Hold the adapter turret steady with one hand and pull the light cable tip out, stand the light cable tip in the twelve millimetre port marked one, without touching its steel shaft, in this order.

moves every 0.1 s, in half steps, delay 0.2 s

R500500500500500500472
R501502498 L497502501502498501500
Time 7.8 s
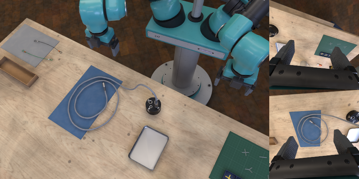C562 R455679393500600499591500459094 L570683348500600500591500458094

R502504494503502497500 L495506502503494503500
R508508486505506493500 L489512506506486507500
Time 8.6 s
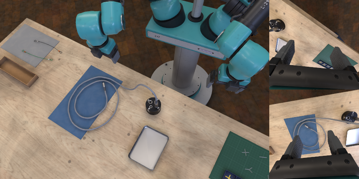C562 R461685384516598512585492448066 L561690352481597514598520492094

R535532443522522473500 L445544523529442529500
R535532443523522471500 L443544522529442529500
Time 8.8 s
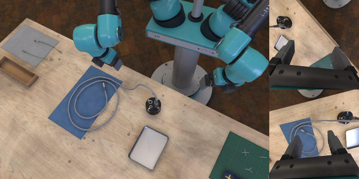C562 R464688377528594518579488440066 L556695355467593518594530516094

R535534443523522471500 L446544521531442530500
R535534443524522473500 L445544518530442532500
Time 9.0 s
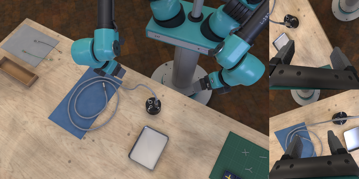C562 R467690373536591522574487434066 L551699356457588519587536534094

R535534443524520473500 L446542514528442531500
R533534447522520473500 L450542511527444529500
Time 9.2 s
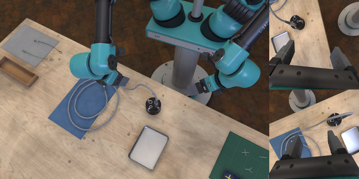C562 R472695365550582528565486426066 L543705359440578516569540561094

R532532455519520475500 L454536511525448528500
R529530458518518477500 L459534511524454525500
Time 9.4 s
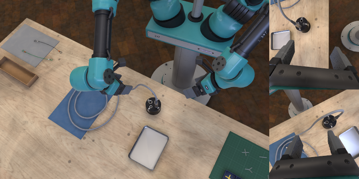C562 R476699359560574531558486420066 L538710360429570510550539578094

R529528462516516478500 L463532506523458523500
R527528466515516480500 L464532504521460522500
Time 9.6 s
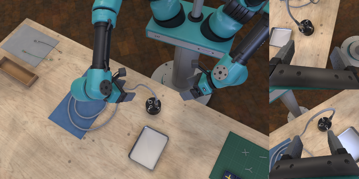C562 R478701355566568531553487416066 L534712361424564504535537586094

R528526470515514480500 L466530503519460523500
R528532470517514481500 L467532501519460521500
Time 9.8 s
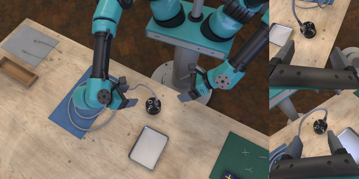C562 R482705351575559531545489412066 L529717362418557495514529594094

R530532476517516481500 L468532499519460521500
R528532484514516482500 L468530498519460521500
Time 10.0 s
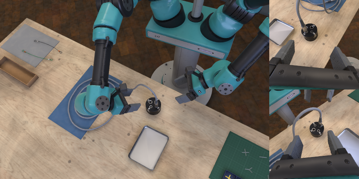C562 R485708347580551530540491409066 L526720363415551486498523597094

R529534493514514482500 L470530494518460520500
R527532503514512482500 L472530495516464520500
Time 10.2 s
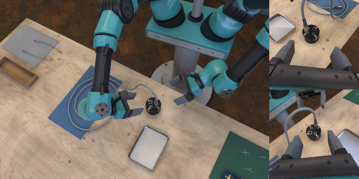C562 R489712345585544528534494406066 L522723362414546477482515597094

R519524512511512485500 L479526493513472516500
R511514515508508490500 L487516495508480512500
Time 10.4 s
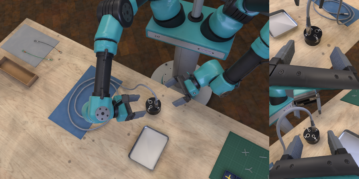C562 R492715345589537527530497405066 L519727362415542468468507594094

R506508511505506493500 L491510496506486507500
R504504506 L494506498503492503500
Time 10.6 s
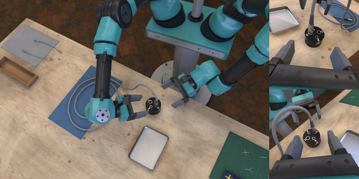C562 R493717347591532524526499403066 L517729361416540463460502592094

hold
hold
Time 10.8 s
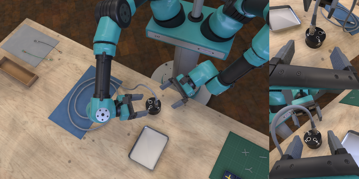C562 R493718348592531523525500403066 L516729361417540461457500590094

hold
R504504502502500501460 L496508498
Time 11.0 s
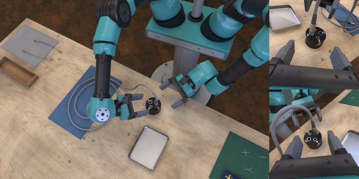C562 R493718348592531523525500403066 L516730361417539460457500590094

R510512502 L488516497
R520518504 L479524493
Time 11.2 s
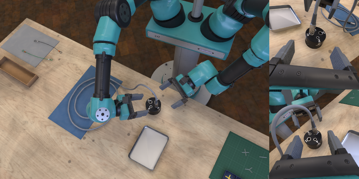C562 R494718348592531524525500403064 L516730361417539460457500590094

R528520505 L469530491
R532518507 L462526486
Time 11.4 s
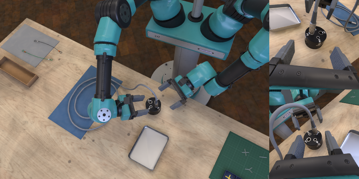C562 R496720348592531524525501403046 L514733360417539460457500590094

R536516508 L459522485
R533510509 L461514484
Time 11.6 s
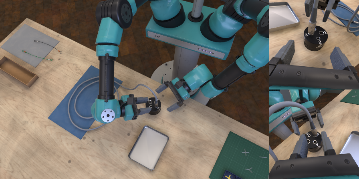C562 R498721349592531524525501403032 L511735359417539461457500590094

R531506509 L464510483500500500488
R527502507 L469504487
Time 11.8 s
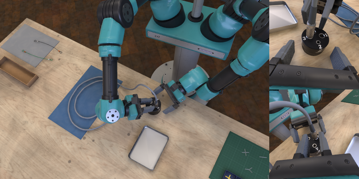C562 R503723350592531524525500403026 L506738357417539460457500590094

R522502505 L477502488
R514502504 L484500491
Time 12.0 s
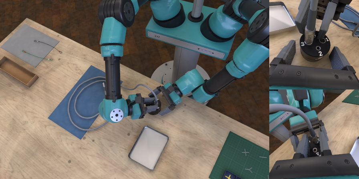C562 R506723351592531524525500403026 L502738355417539461457500590082

R508502501 L489502495
hold
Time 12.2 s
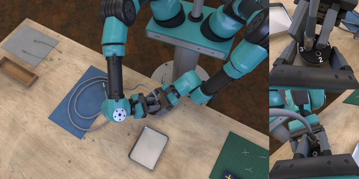C562 R508724351592531524525500403026 L501738354417539460457500590082

R500500500
R500500500500500500481 L500500500500500500474
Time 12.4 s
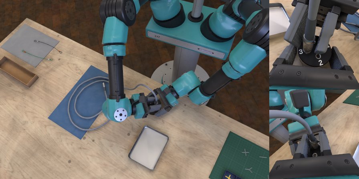C562 R508724351592531524525500403026 L500738354417539460457500590082

hold
R500500500
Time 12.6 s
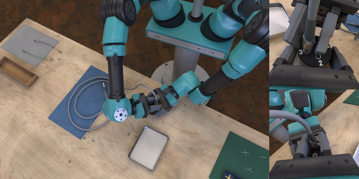C562 R508724351592531524525500403026 L500738354417539460457500590079

hold
hold
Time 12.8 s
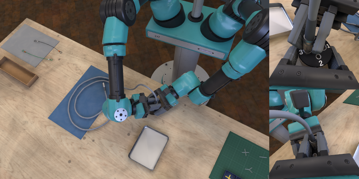C562 R508724352592531524525500403015 L500738354417539460457500590069

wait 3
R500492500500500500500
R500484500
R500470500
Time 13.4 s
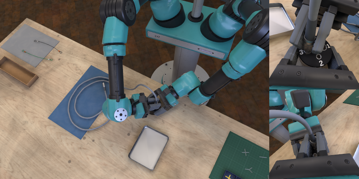C562 R508724352592531524525500403015 L500738354417539460457500590069

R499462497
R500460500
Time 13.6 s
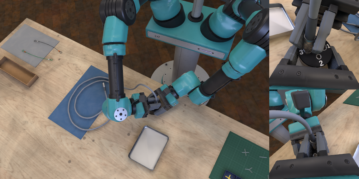C562 R508722352592531524525500403017 L500738354417539461457500590069

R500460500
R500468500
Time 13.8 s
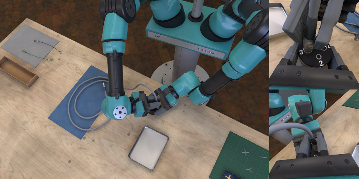C562 R508718351592531524525500403018 L500738354417539460457500590069

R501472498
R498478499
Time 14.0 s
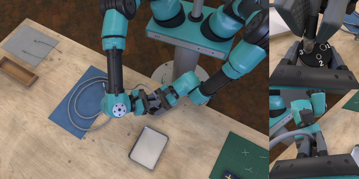C562 R508714352592531524525500403015 L500738354417539460457500590069

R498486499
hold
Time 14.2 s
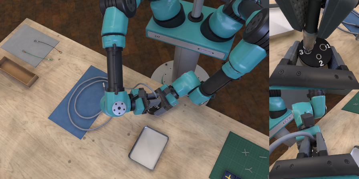C562 R508712352592531524525500403015 L500738354417539460457500590069

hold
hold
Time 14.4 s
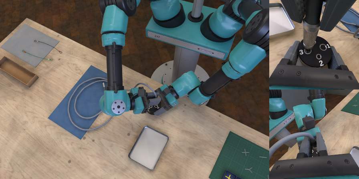C562 R508711352592531524525500403015 L500738354417539460457500590069

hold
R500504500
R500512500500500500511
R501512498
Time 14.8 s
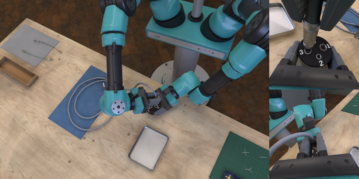C562 R508711352592531524525500403015 L500738354417539460457500590069

hold
R500500500
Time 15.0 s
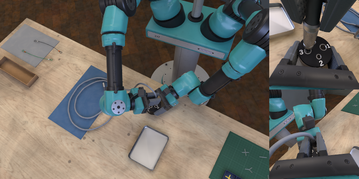C562 R508712352592531524525500403022 L500738354417539460457500590069

R499504502
R500514500
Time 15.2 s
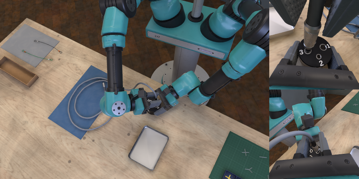C562 R508712351592531524525500403026 L500738354417539460457500590069

R500526500
R500532500
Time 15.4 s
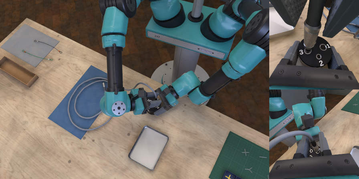C562 R508713352592531524525500403026 L500738354417539460457500590069

R500530500
R502518501
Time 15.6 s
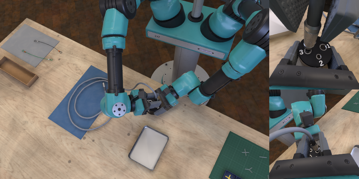C562 R508716352592531524525500403026 L500738354417539460457500590069

R500506500
R500500500
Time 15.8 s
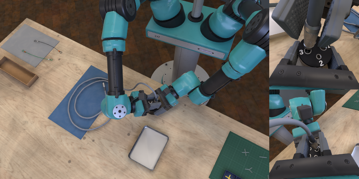C562 R508719351592531524525500403026 L500738354417539460457500590069

R500500500500500500481
hold
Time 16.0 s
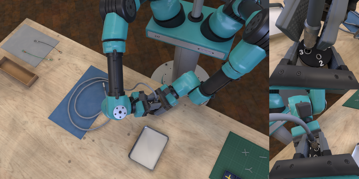C562 R508719351592531524525500403026 L500738354417539460457500590069

hold
hold
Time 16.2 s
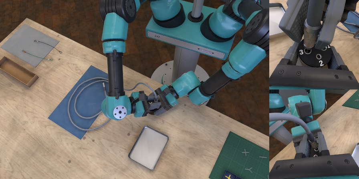C562 R508719352592531524525500403016 L500738354417539461457500590069

hold
hold
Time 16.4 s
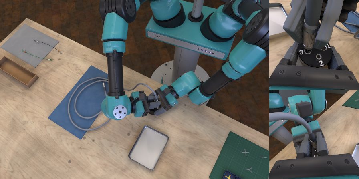C562 R508719352592531524525500403015 L500738354417539461457500590069

R501494498
R501490498
R500480500
R500476500
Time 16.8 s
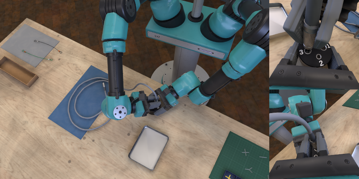C562 R508719352592531524525500403015 L500738354417539460457500590069

R500474500
R500476500
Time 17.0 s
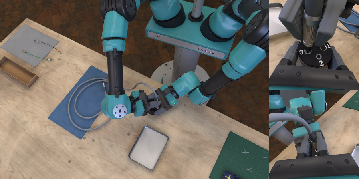C562 R508716352592531524525500403015 L500738354417539460457500590069

R500478500
R498484499
